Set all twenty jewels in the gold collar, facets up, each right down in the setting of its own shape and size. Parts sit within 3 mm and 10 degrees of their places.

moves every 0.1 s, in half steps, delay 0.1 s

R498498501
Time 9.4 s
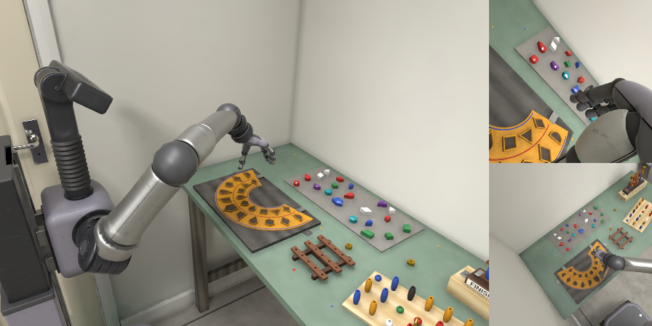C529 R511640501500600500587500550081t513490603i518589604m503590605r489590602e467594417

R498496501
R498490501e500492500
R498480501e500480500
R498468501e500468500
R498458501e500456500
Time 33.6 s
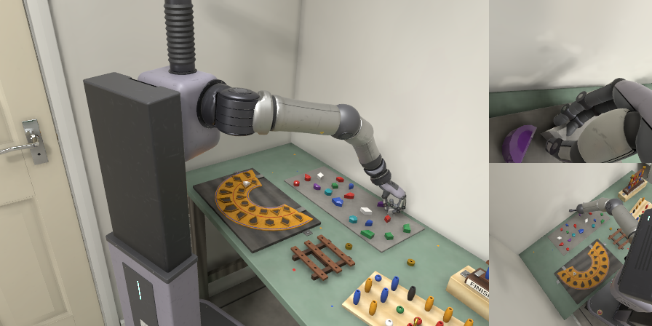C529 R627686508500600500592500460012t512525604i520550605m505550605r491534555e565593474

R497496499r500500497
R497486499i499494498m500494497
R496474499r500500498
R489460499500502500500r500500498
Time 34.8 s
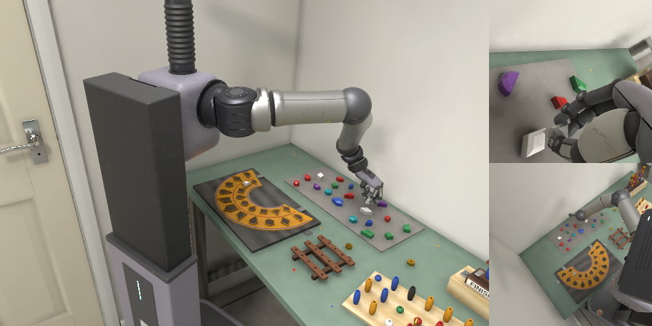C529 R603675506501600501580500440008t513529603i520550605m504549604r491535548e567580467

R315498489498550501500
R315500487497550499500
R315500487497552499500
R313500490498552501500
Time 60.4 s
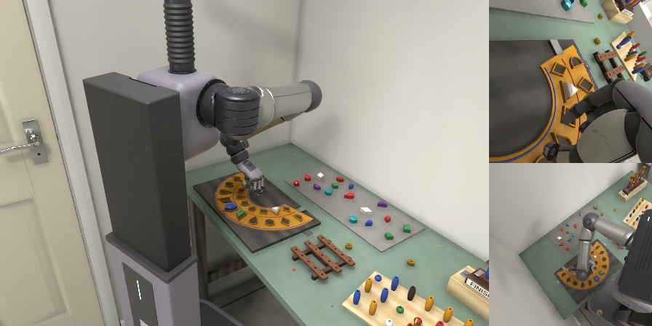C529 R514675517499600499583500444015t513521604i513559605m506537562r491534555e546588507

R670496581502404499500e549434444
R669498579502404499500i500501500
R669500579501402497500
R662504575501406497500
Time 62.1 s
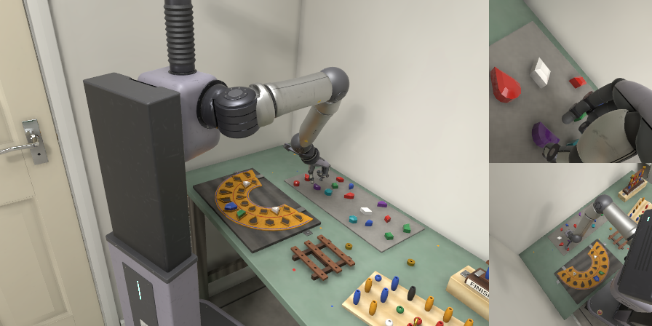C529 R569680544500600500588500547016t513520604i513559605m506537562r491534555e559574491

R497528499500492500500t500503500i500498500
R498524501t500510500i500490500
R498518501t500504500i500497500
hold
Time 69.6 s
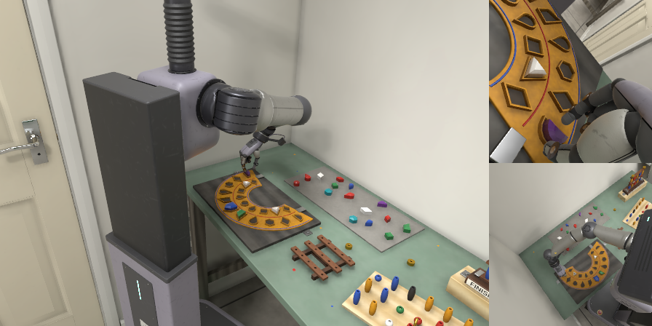C529 R509678561503600503410504457016t513520604i513559605m505536559r492534553e540600509

R658482456499602504500m500500502
R677494450498614507500
R675504451498614507500m500500501
R649514460497596505500
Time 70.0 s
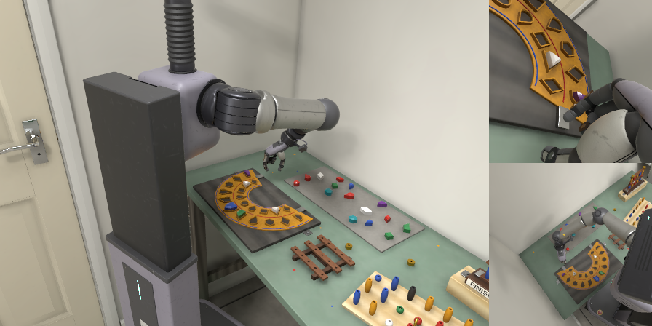C529 R533676554501600502400501509020t512517604i512562605m505536562r492534555e556596493

R608520471499570503500
R568520482498544501500
R533518491
R513512496
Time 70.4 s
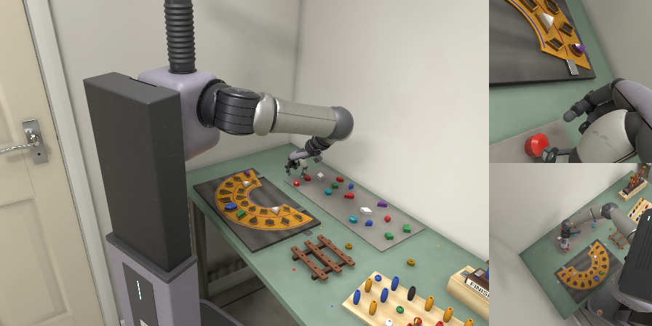C529 R551679550500600500411500546021t512516604i512562605m505536562r492534555e562597480

hold
hold
hold
hold
R498508501500502500500
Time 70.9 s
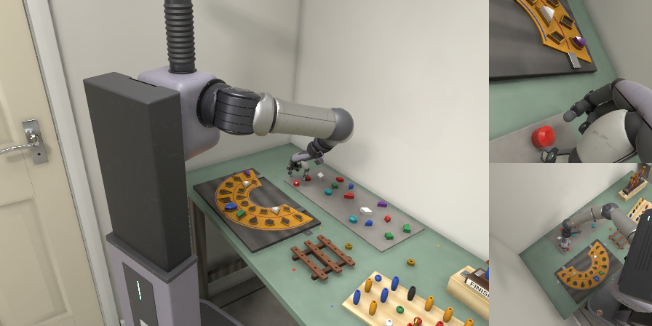C529 R552680549500600500412500548021t512516604i512562605m505536562r492534555e562598479

R498518501
R496526501
R496528501501502497500t500504500i500497500
R496524501t500508500i500492500
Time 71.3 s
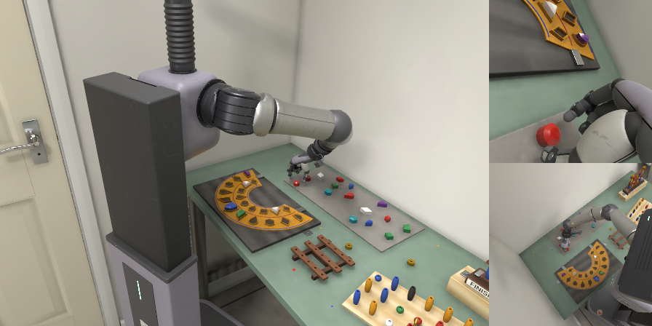C529 R552683549500600500413500549021t512516604i512562605m505536562r492534555e562599479

R498518501t501504500i501496500
Rt500501500i500498500
Rt500503500i500496500
hold
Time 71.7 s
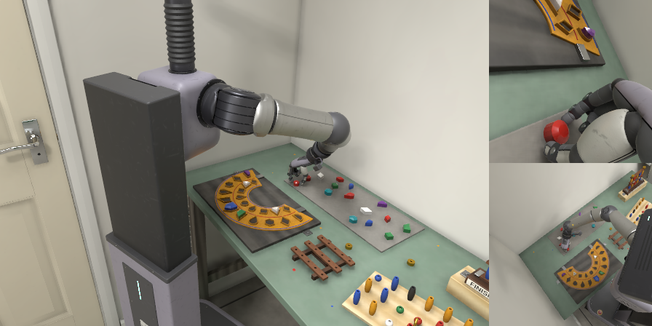C529 R552686549501600500413500549013t513521604i513558605m505536562r492534555e561601480

Ri500495500
Ri500498499
Rt501506499i501493498m500500499r500500499
Rt501511497i502489496m500500497r500500497
Rt501512497i502488497
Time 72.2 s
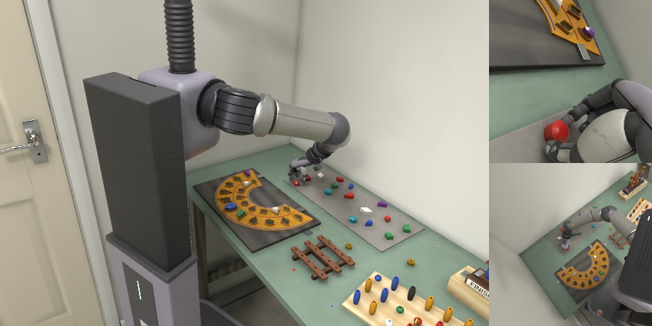C529 R552686549501600500413500549010t513523604i513555605m505536562r492534555e561601480

R497496499t501513497m500500497
R497486499m500500497r500500498
R496474499i501488496r500500498
R490460495500496500500m500500497r500500498
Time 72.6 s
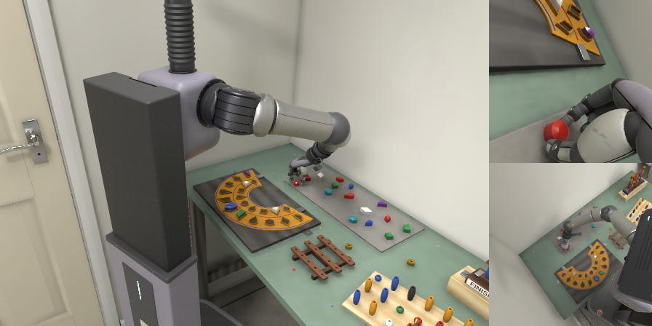C529 R552686549501600500413500549009t513524604i513554605m505537558r492534552e561601480

R479452488500488500500
R453452467500466500500t501512496m500500498r500501498
R423456445500444500500m500500498
R385468420498416501500
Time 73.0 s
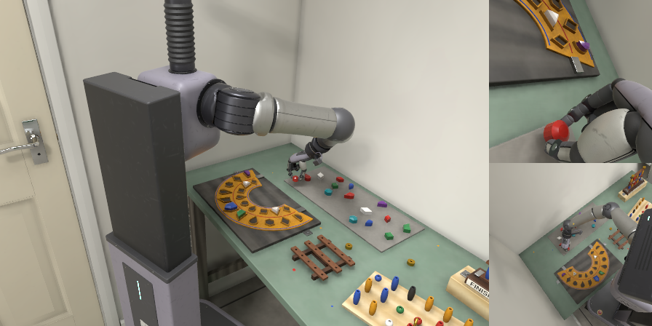C529 R550679547501600501410500544009t513524605i513554605m505537555r492534550e563597477

R360480401498398501500m500501498r500501498
R344492389498384501500
R340500384500380500500
R348506390500386500500
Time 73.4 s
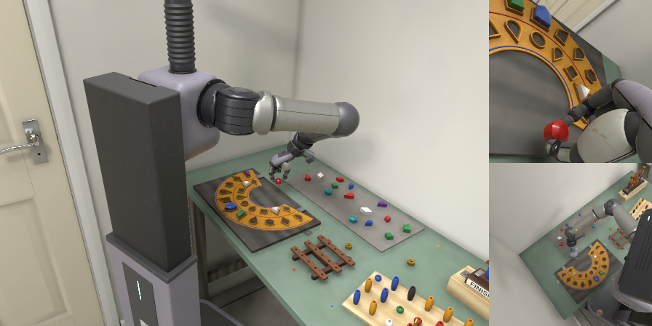C529 R530675534501600501400501496010t513524604i513554605m505537553r492536547e564592476

R365510401500398500500e478506556
R395512423497422499500e477512552
R428514448497446499500
R458512469498470501500
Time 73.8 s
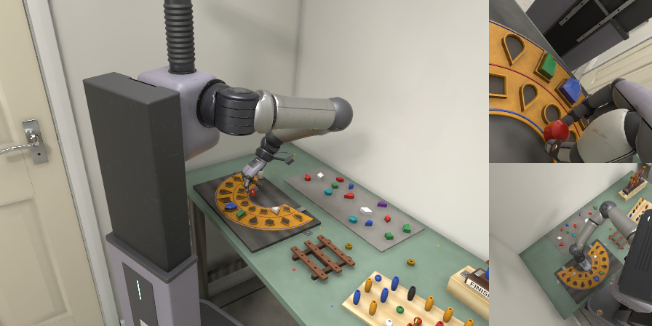C529 R508677518501600501419501442010t513524604i513554605m505538553r492536547e561592484

R481510487
hold
R497502499500498500500
hold
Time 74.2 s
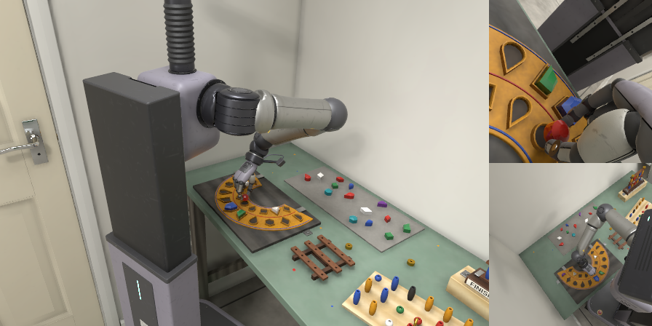C529 R503679514500600501427501432010t513524604i513554605m505538553r492536547e560594487

hold
R498500501
R498504501
R498508501
R497512499
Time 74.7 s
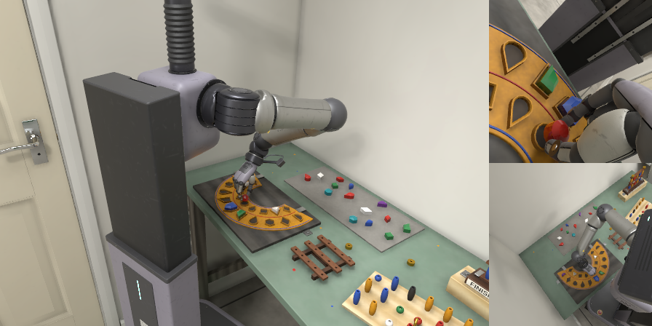C529 R503679514500600501427501431010t513524604i513554605m505538553r492536547e560594487

R497512499502500499500
R498512501
R498512501
R498514501
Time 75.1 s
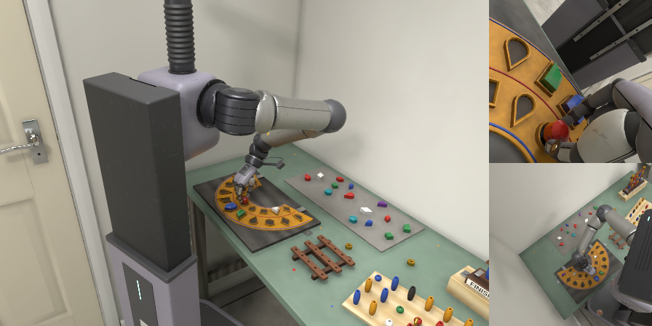C529 R503681514501600501427501431010t513524604i513554605m505538553r492536547e559595487

R498512501
R498508501
R498504501
hold
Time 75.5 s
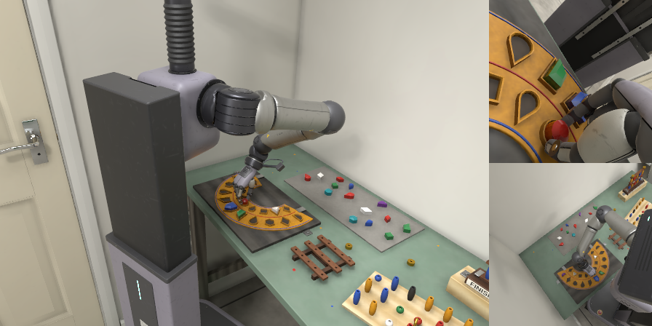C529 R503683514501600501427501431010t513524604i513554605m505538553r492536547e559596488

hold
R498502501t500506499i501494499
Rt500501500i500501500
Rt500499500i500502500
Rt500498500i500503500
Rt500497500i500504500
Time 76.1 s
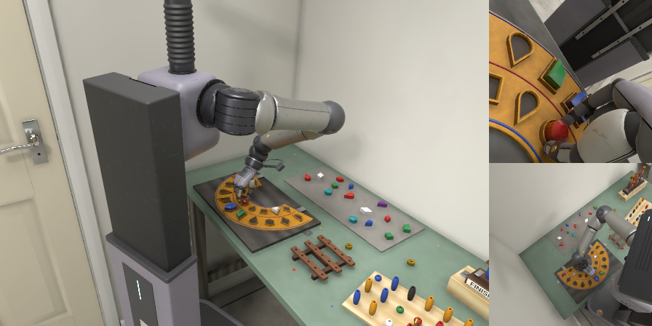C529 R503683514500600501427501431012t512522605i513555605m505538553r492536547e559597488

hold
hold
hold
Ri500501500m500499504r500499503
Rt500499500m500500505r500499504
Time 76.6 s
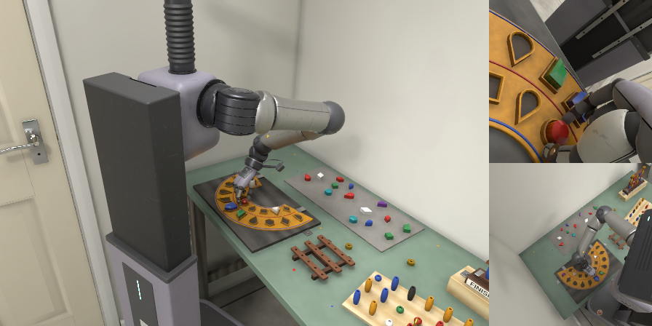C529 R503683514501600501427501431016t512520605i513559605m505538553r492536547e559597488

Rm500500505r500499505
R498496501m500500505r500499505
R498492501m500500504r500499504
R498486501m500500502
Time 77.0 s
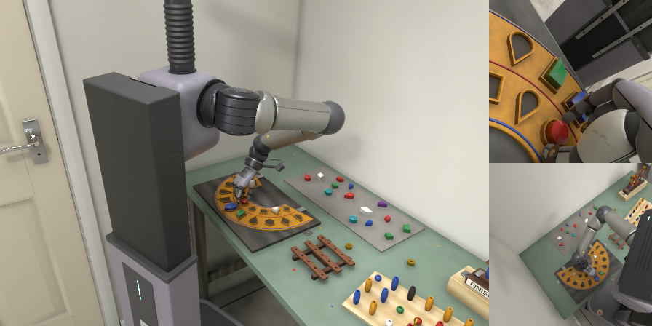C529 R503683514501600501427501431017t512519605i513560605m505537559r492534552e559597488

R503476501500498500500m500500502
R509468503500494500500r500500501
R533464510497480499500
R566466522497462497500
